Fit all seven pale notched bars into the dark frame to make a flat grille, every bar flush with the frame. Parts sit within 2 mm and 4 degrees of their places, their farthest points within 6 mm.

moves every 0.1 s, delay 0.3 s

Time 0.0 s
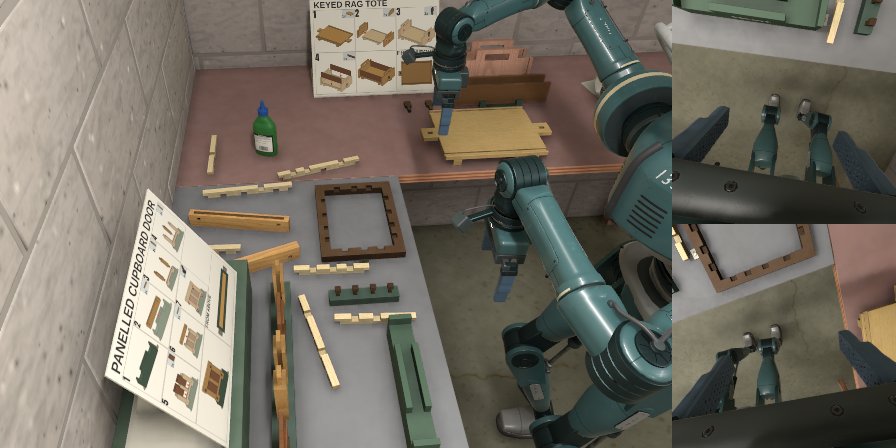C543 R559683529500600500502500600110e625620564 L570693421501600500502500600110e592654351

hold
B504499503
B513495510
B526489520
B540484529
B550481537
B557480542
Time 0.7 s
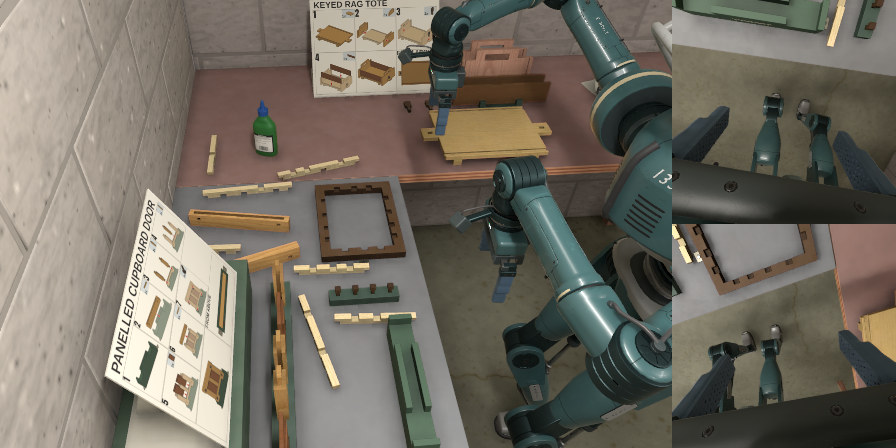C543 R555683528500600500500500600110e622620565 L568693420500600500500500600110e591654351

B560479545
B560478544
B556479542
B548482536
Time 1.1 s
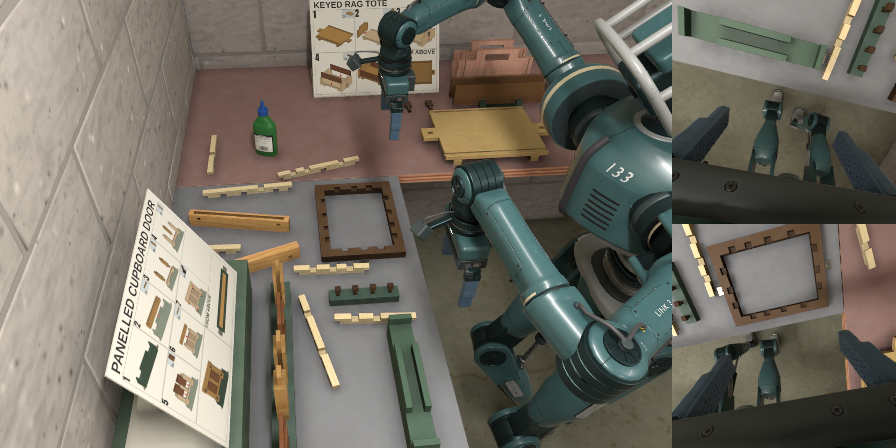C543 R525683523500600500489500599110e592620567 L550693417501600500489500599110e583654351

B538486529
B525491519
B512496509
hold
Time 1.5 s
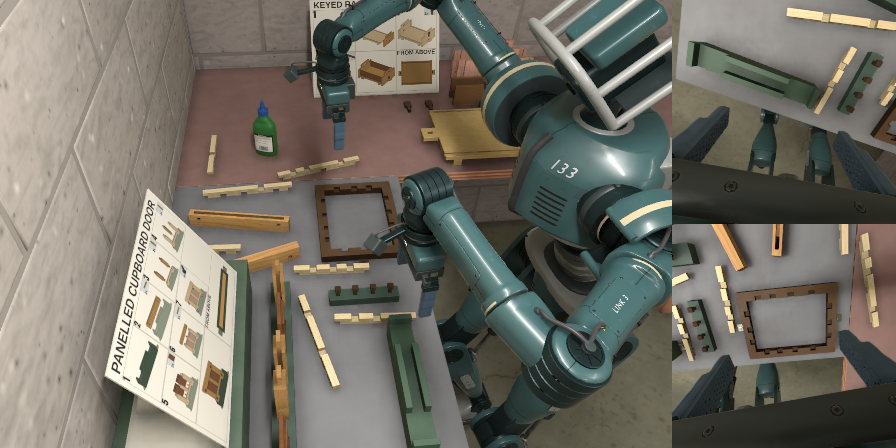C543 R495684514501600500478500598110e555620565 L532693412501600500478500597110e572654349

hold
hold
hold
hold
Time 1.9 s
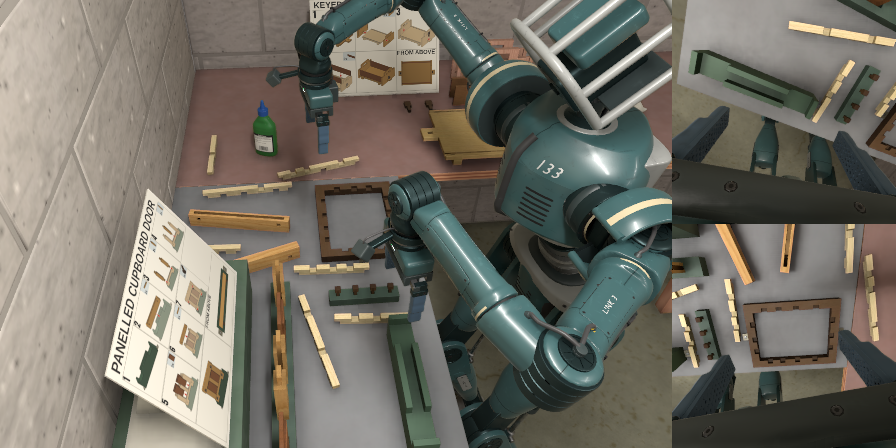C543 R490683511500600500476500597110e544620563 L529693410501600501475500597110e569654349

hold
R508509506500500500460 L503500489500500500460
R516519512500500500460 L506502476500500500460
R525530519500500500460 L510507462500500500460
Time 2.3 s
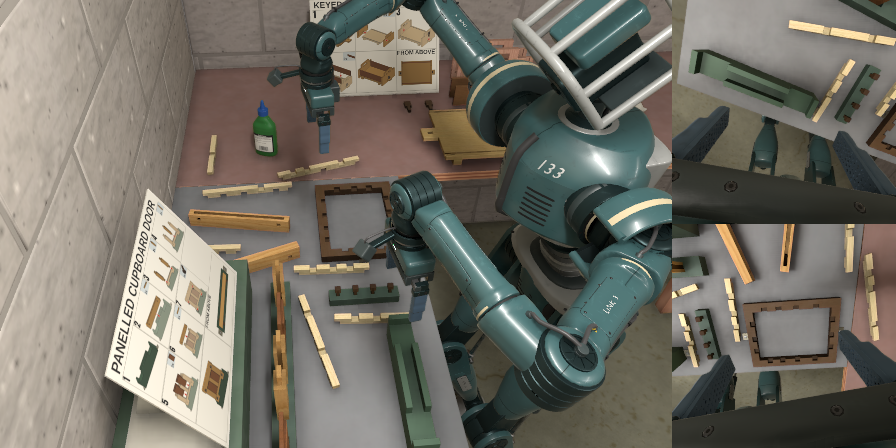C543 R490683511500600500476500597110e544620563 L529693410501600500475500597110e569654349

R531536523500500500460 L513512452500500500460
R535542526500500500460 L514518447500500500460
R536543527500501500460 L514520448500500500460
R537544528500501500460 L511522460499500499460
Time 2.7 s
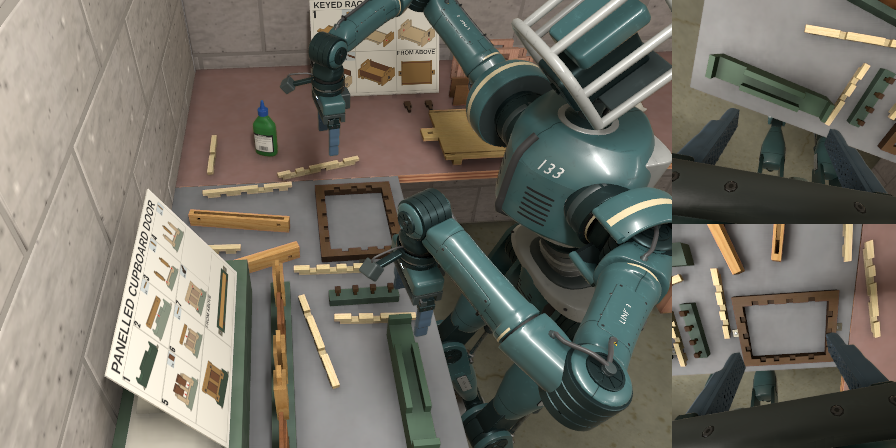C543 R497692517500600500476500597082e548624569 L532695399501600501475499597087e576656343

R536543527500500500465 L507520474499500500468
R531538523 L503513488
R525531519e530596516 L501505496
R523528517e532593504
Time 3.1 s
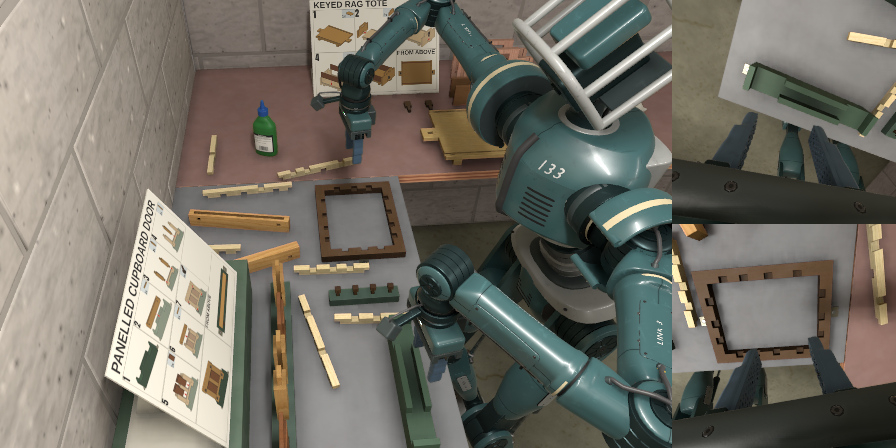C543 R510708527500600500477500597051e558640585 L537702381501600501475499597055e593661334

R522528517501501500500e536573496
R520526514
R508516499501501500500
R496507485501502499500
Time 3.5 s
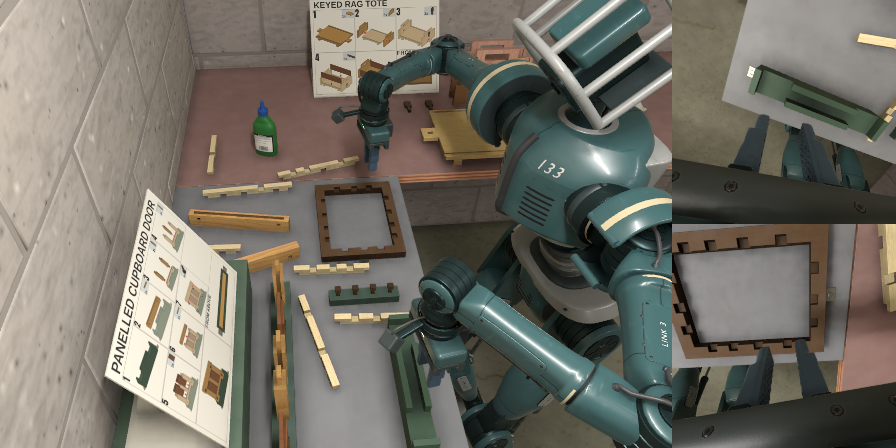C543 R522722536500600499476501597025e571677592 L538706378500600500476500597032e597663333

R490502482
R492501485500502500500e477470502
R493501488499502500500e482485498
R493501489
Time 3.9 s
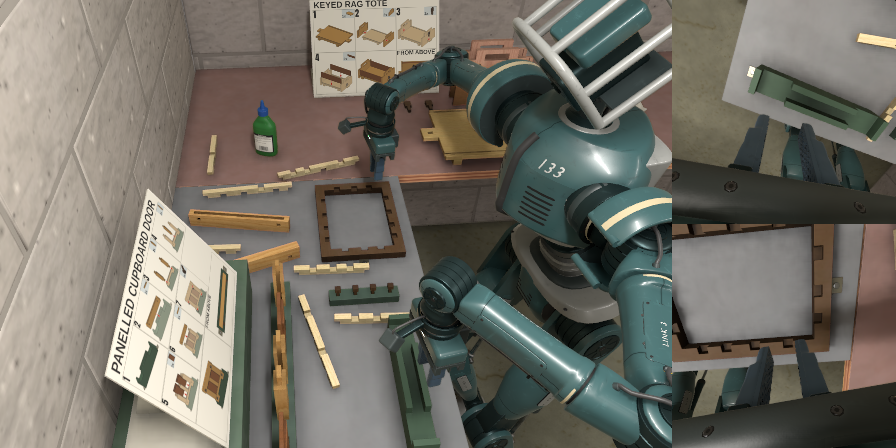C543 R525729535500600500478500598025e575684591 L538706378500600500476500597032e597663333

R492501488500501500500
R492501486500501500500
R487502478500502500500
R480505465500503500500e465545465
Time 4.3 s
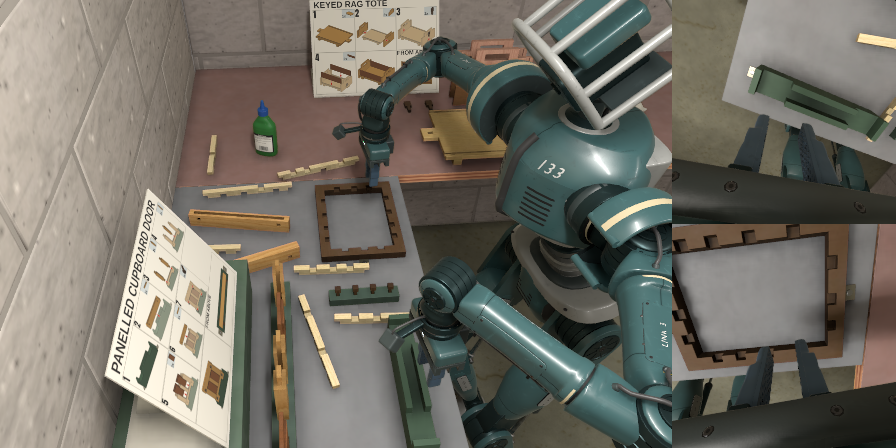C543 R522730530500600500480500598025e567677591 L538706378500600500476500597032e596663333

R473507453500504500500e455539456
R470508447500504501500
R469508446500504501500
R469509445500504501500
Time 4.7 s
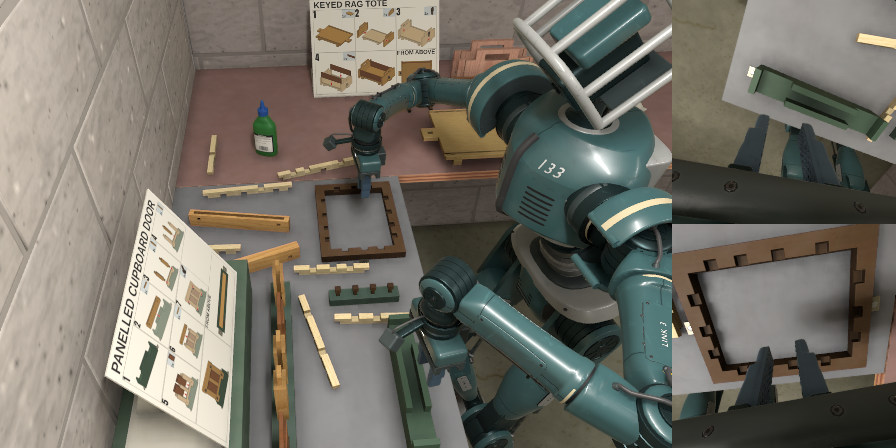C543 R518731521500600500483500599025e558694581 L538706378500600500476500597032e596663333

R469511445499505500500
R470513446499505500500e471503452
R473515452499504500500e472489464
R478516464499503501500e478484477
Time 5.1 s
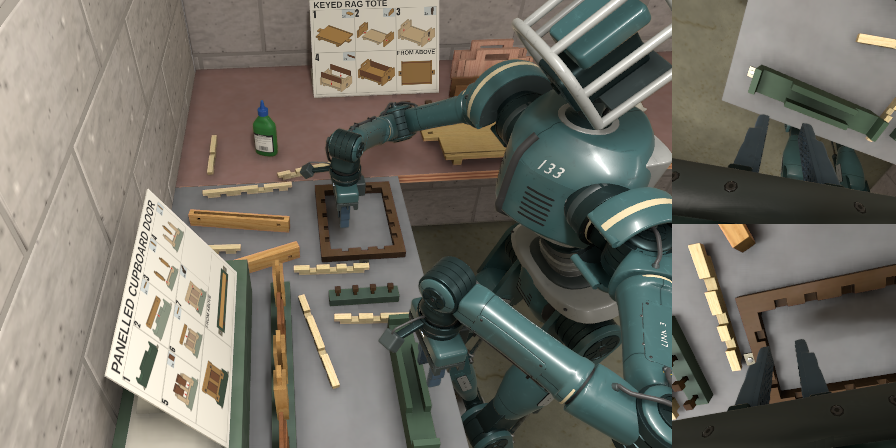C543 R504736495500600501489499599025e540706559 L538706378500600500476500597032e596663333

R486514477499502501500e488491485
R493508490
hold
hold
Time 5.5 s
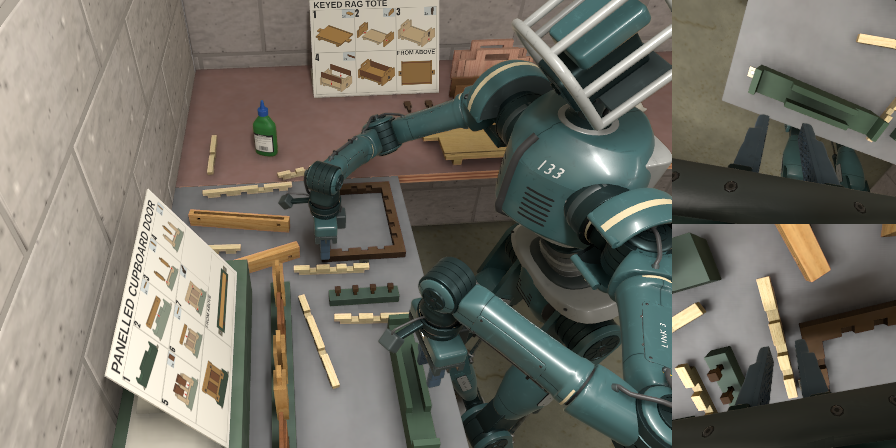C543 R494742478500600501495499600025e529703542 L538706378500600500476500597032e596663333

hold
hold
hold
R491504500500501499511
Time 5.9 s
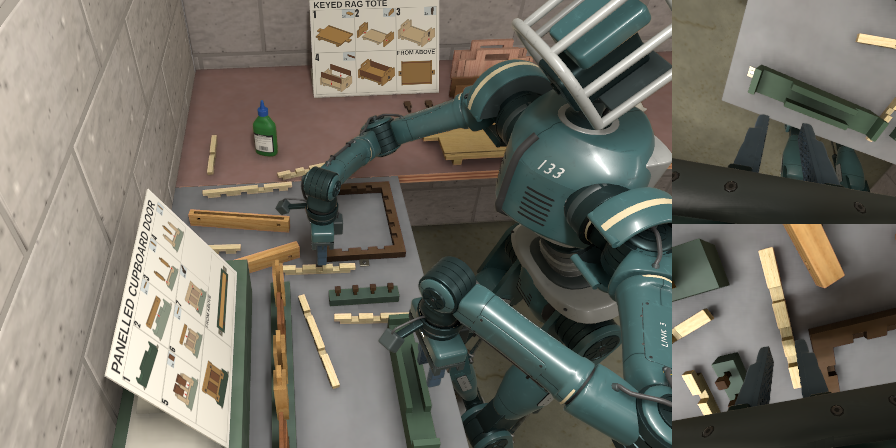C543 R493743476500600500495500600025e528703540 L538706378500600500476500597032e596663333

R481508500
R476514500
R476519500501500500500
R481522501
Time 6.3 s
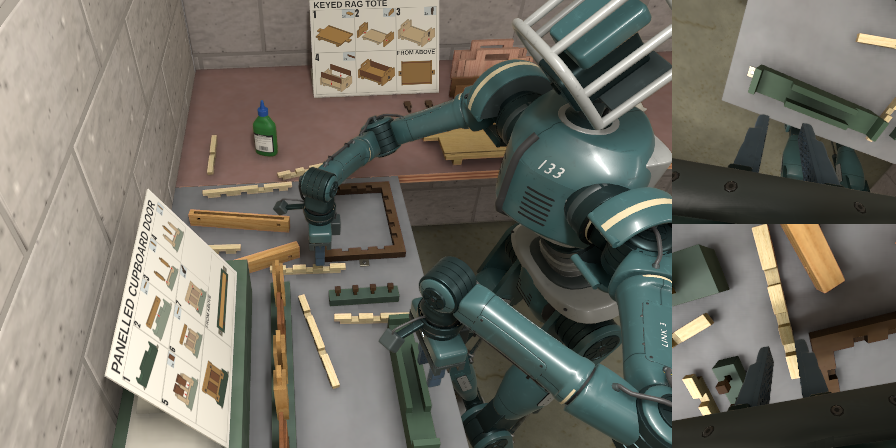C543 R490744476501600500496500600029e528703540 L538706378500600500476500597032e596663333

R486522500500500500464
R493515500
R498506500500500500500
R500500500
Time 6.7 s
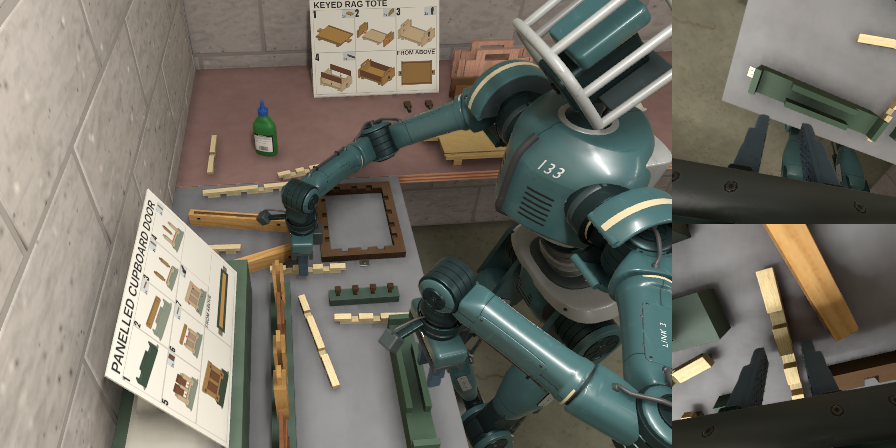C543 R482752476501600501496499600035e526703535 L538706378500600500476500597032e596663333

hold
hold
R500497500
R500486500
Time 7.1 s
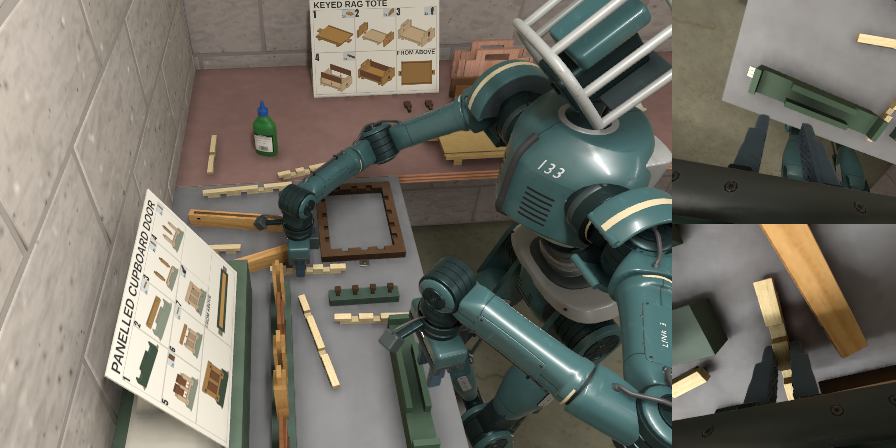C543 R481755476501600501496499600014e527704534 L538706378500600500476500597032e596663333

R501474502
R507468510
R514470521501500501500
R523479537503499502500e509490541
R532489550504499502500e517485555
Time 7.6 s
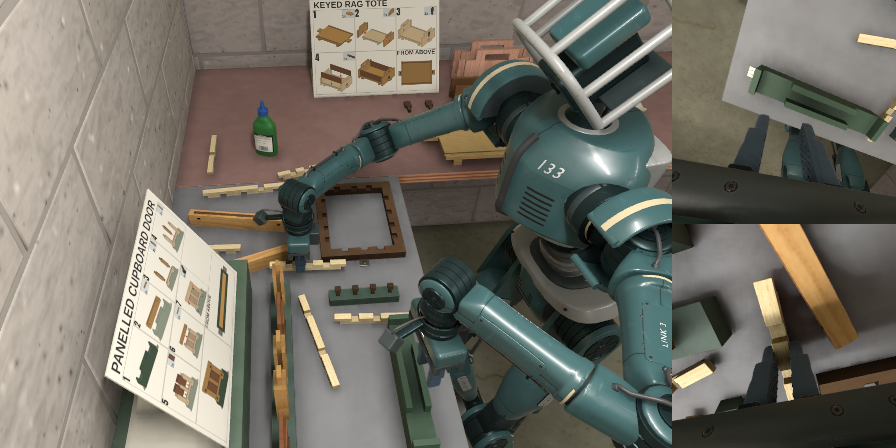C543 R481750477501600501496499600014e526702535 L538706378500600500476500597032e596663333

R537498558504499501500e526485561
R538503558504499501500e533486559
R537507557504499501500
R536510554503499501500
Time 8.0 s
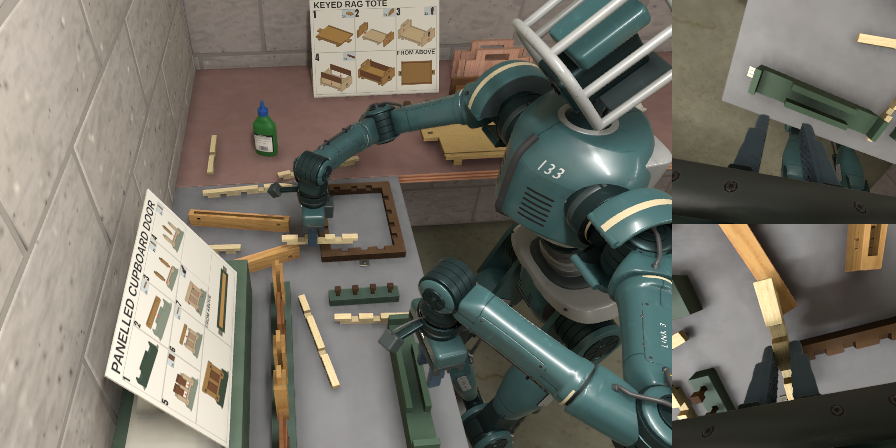C543 R487740487498600503495497600014e529698550 L538706378500600500476500597032e596663333

R529514544503499501500
R520516530
R509511515
hold
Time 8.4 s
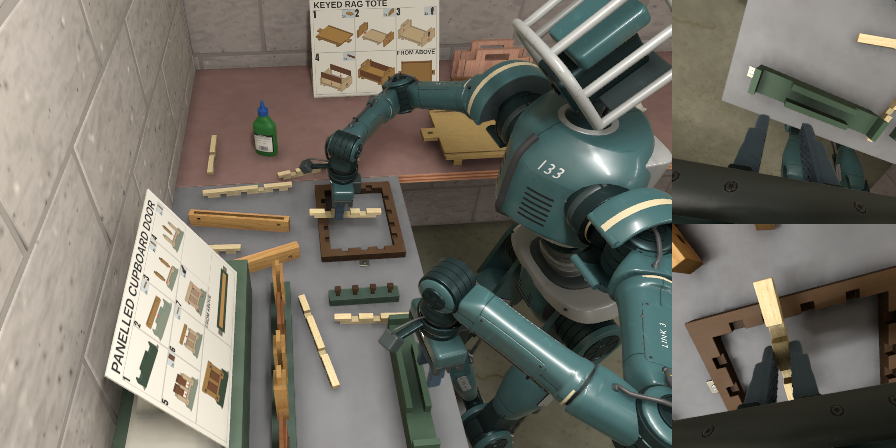C543 R504742514495600509494491599014e544691574 L538706378500600500476500597032e596663333

R500501501
hold
R500501500
R500505500500500501500
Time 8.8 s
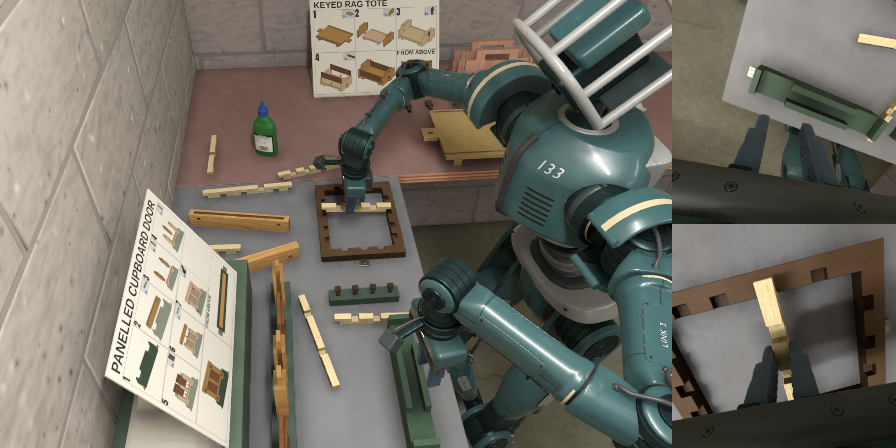C543 R509746522495599510493489599014e551687580 L538706378500600500475500597032e596663333

R501509501
R502509501
R503506501
R502505500500500498500
R501505500500500497500
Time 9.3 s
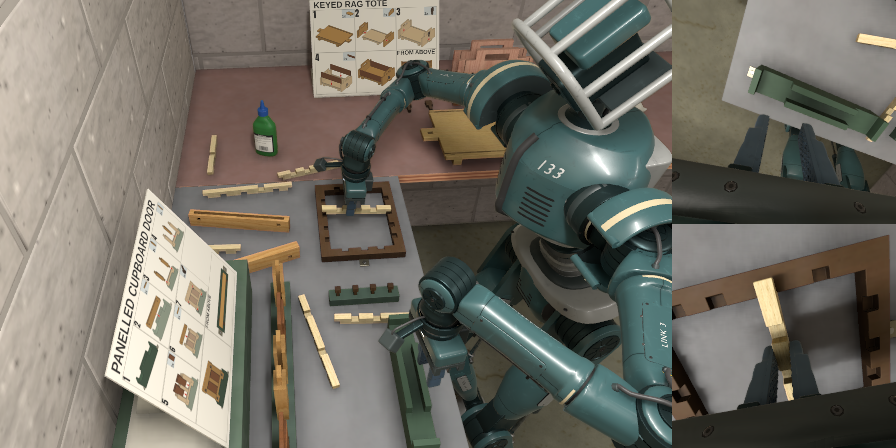C543 R510749522494599511493489599014e551688580 L538706378500600500476500597032e596663333

R500505499500500496500
R499505499500500496500
R499503497
R499502496500500500500
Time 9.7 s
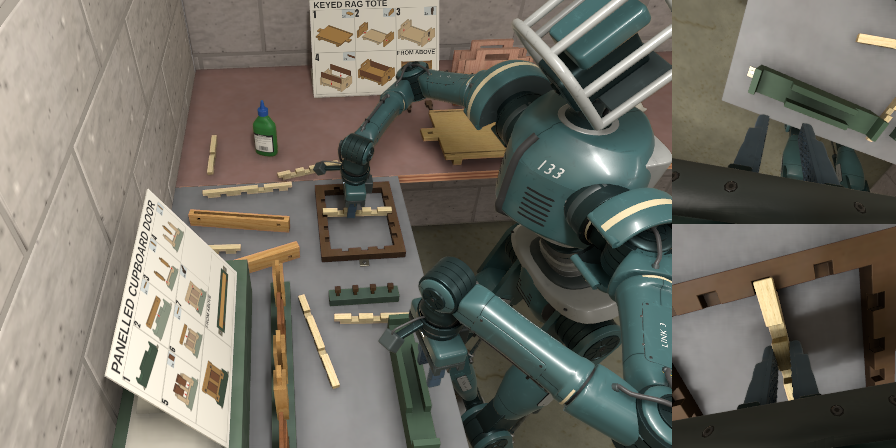C543 R510751523497599511493489599014e551688580 L538706378500600500476500597032e596663333

R500502496
R500502496
R500503496497500500500
R500505497494500500500
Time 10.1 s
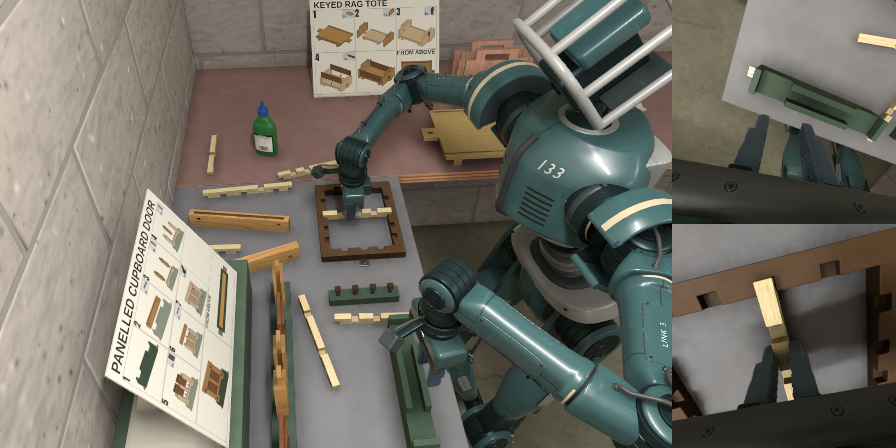C543 R510752522500599511492489599014e550690579 L538706378500600500476500597032e596663333

R500506498491500500500
R500505499491500500500
R500503499
hold
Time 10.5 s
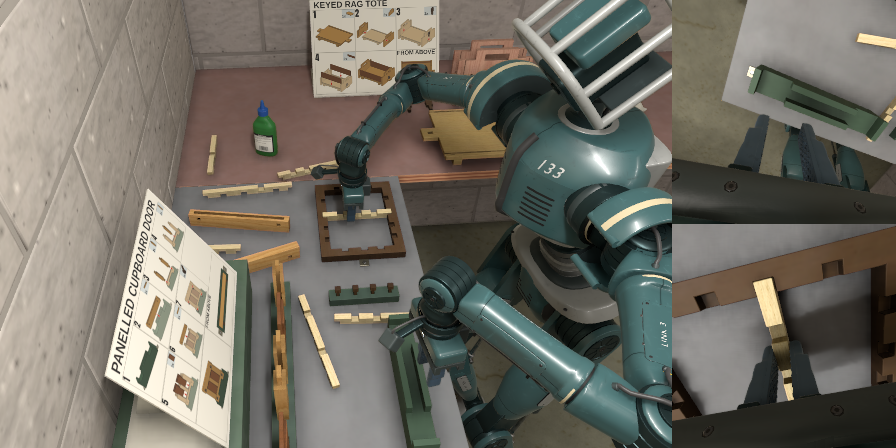C543 R510753522500600509492491599014e551690579 L538706378500600500476500597032e596663333

hold
R499502499500500500518
hold
R500502500
hold
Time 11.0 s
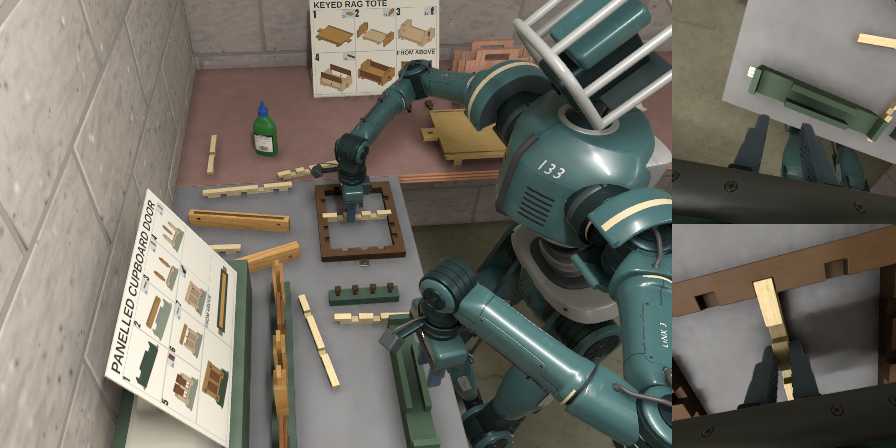C543 R510754522501600501492499600014e553688581 L538706378500600500476500597032e596663333

hold
hold
R499495501
R499486502
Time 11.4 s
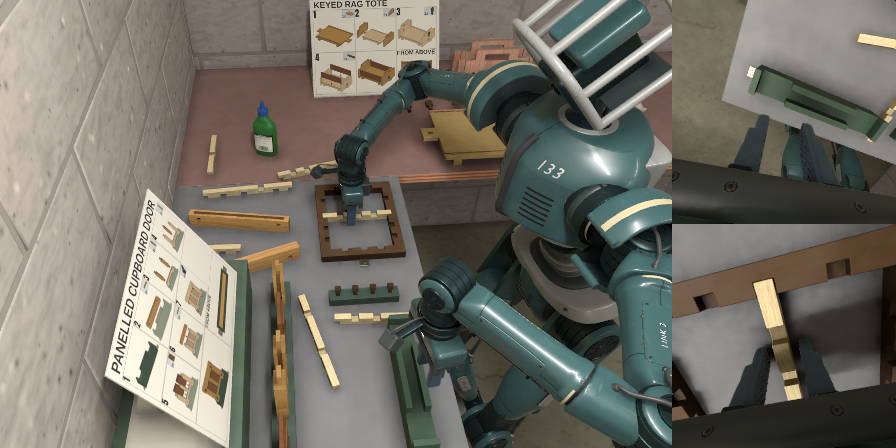C543 R510755522501600501492499600032e553688581 L538706378500600500476500597032e596663333

R493480510500499500500
R483480523500497500500
R472484537500494500503
R465486546499493500500
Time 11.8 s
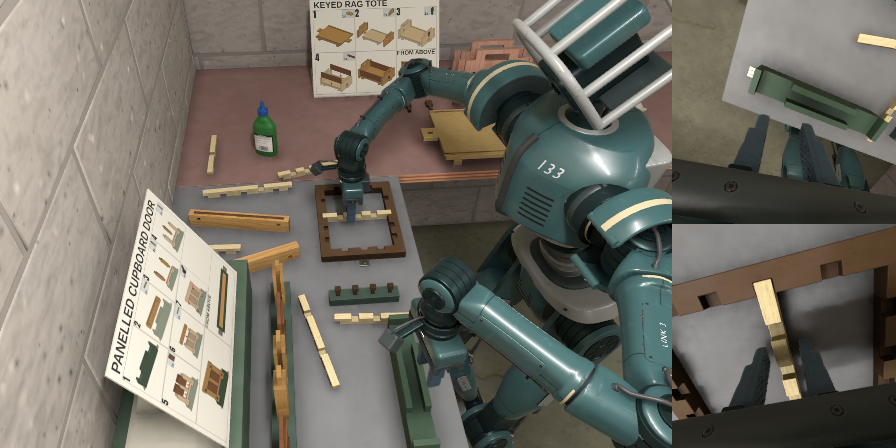C543 R510752522501600501492499600032e553687582 L538706378500600500476500597032e596663333

R461489551499492500500
R459491553500492501500
R459494553501491501500
R460496552500491500500
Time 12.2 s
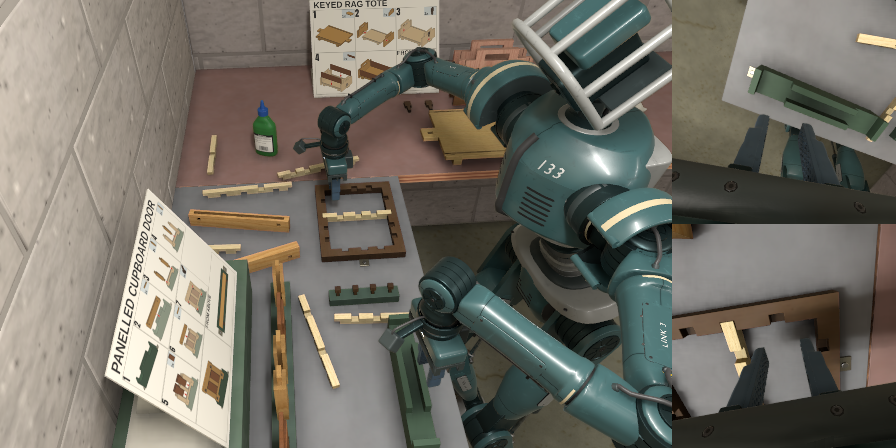C543 R500745535501600500485500599035e555681585 L538706378500600500476500597032e596663333

R466501545500493500500
R474508534501495501500
R484510520501497501500
R493506508
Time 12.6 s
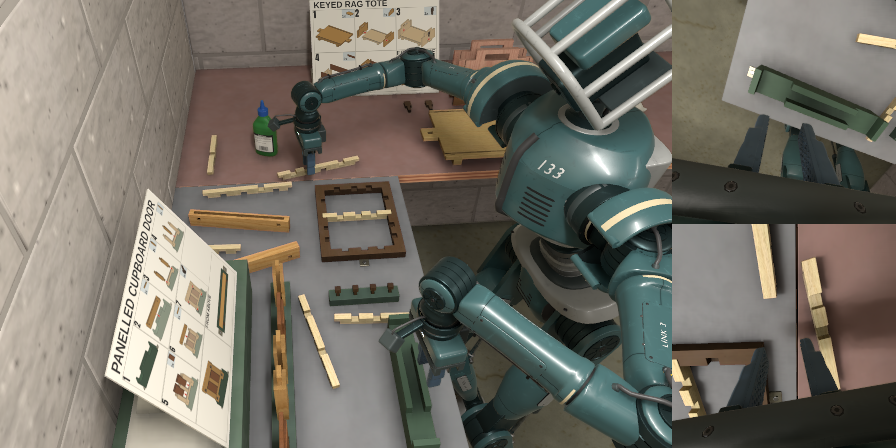C543 R481742560501600499472501596035e553681583 L538706378500600500476500597032e596663333

hold
hold
hold
hold
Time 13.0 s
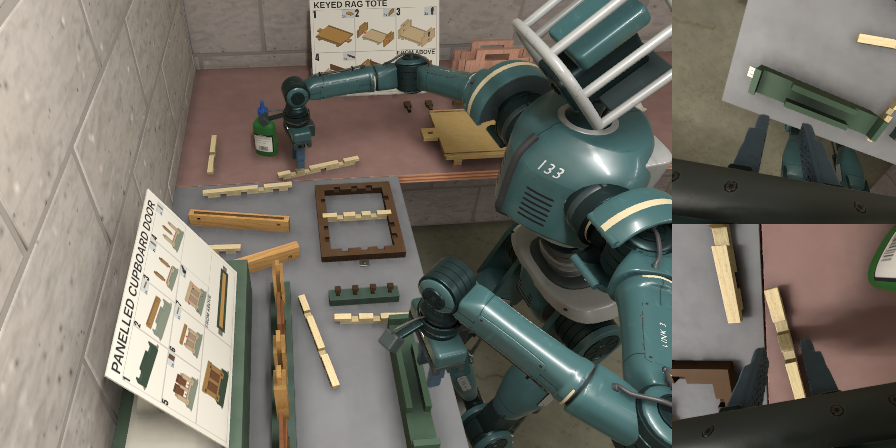C543 R476745567501600499469501595035e549683580 L538706378500600500476500597032e596663333

R500510501500499500500
R500520501501499500500
R501525501
R500522500500500500465
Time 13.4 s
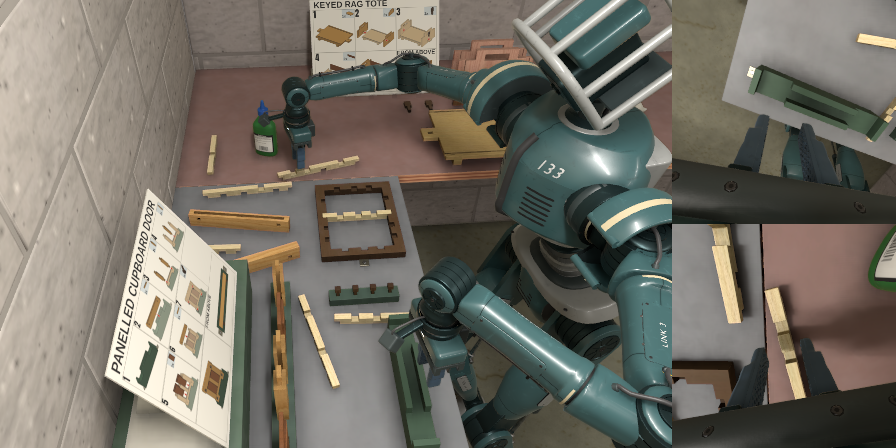C543 R476745567500600500469500595035e549683580 L538706378500600500476500597032e596663333

R500514500
hold
hold
hold
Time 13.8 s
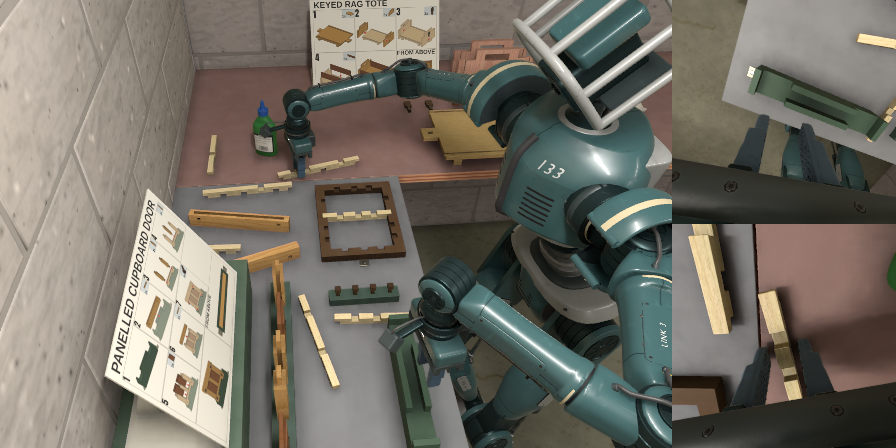C543 R476754568501600500468500595026e549686579 L538706378500600500476500597032e596663333

hold
R501498500
R502489498500498500500
R506478494501495500500e504487507
R515471482501489501500
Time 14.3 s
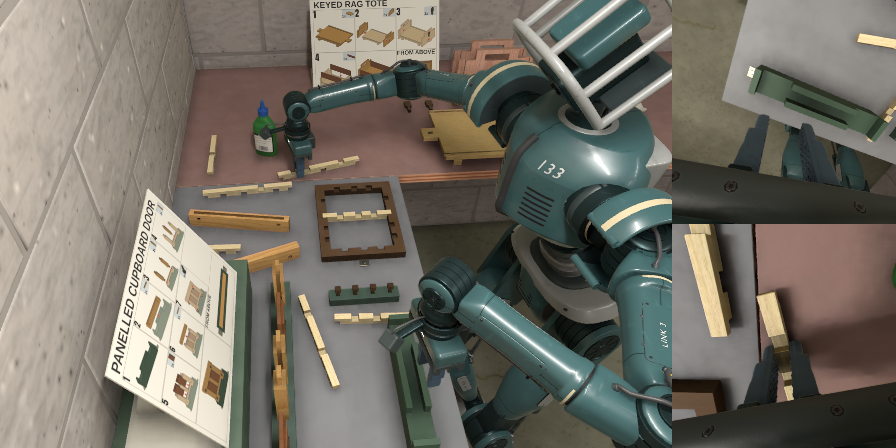C543 R476755568500600500468500595014e549687579 L538706378500600500476500597032e596663333

R526471470501482501500
R534479460501475501500
R537487456501472501500
R539494453501471501500
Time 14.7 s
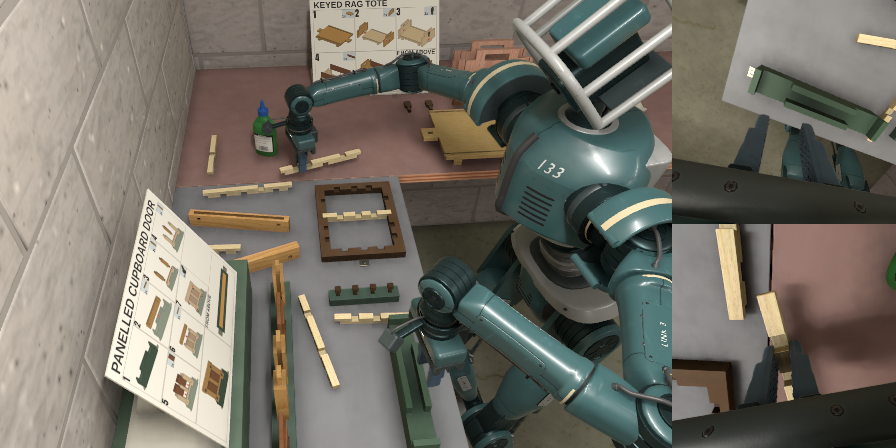C543 R479747564499600501461499592014e551682582 L538706378500600500476500597032e596663333

R540499453502470501500
R540502453502470501500
R539503453502470501500
R538504452502471501500
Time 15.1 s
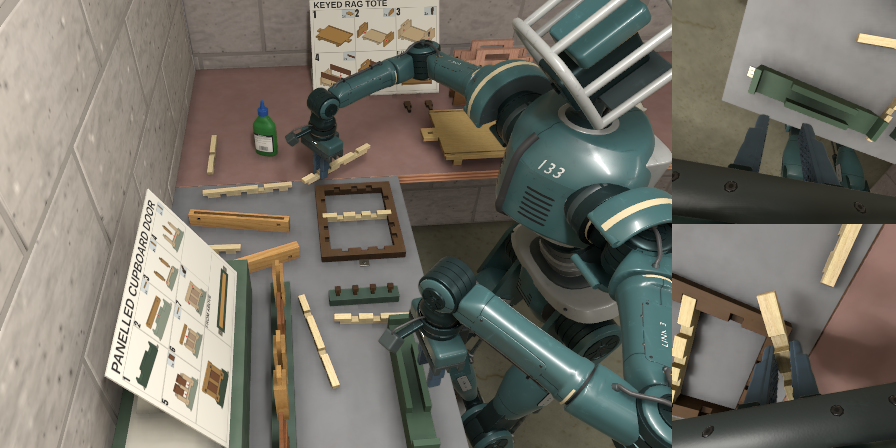C543 R493740547496600502430496571014e557677587 L538706378500600500476500597032e596663333

R538506453503471501500
R537507455503472501500
R535508458503474501500
R527511466502479501500
